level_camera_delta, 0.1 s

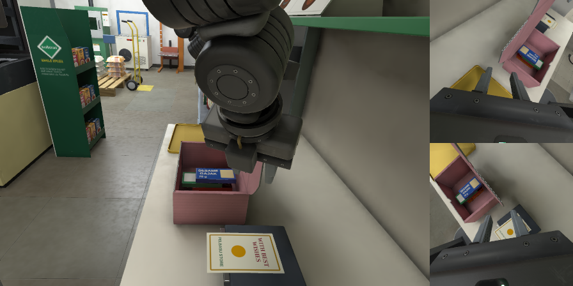R 72 206 330, 21 85 48, 91 1 -42, 40. L 43 225 750, 38 68 -63, -85 -1 -53, 40. Base. Camera 405, 3 44 90, 100 -6 0

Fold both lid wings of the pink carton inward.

R515502503500491500500 L518502497500512500500 B500500500
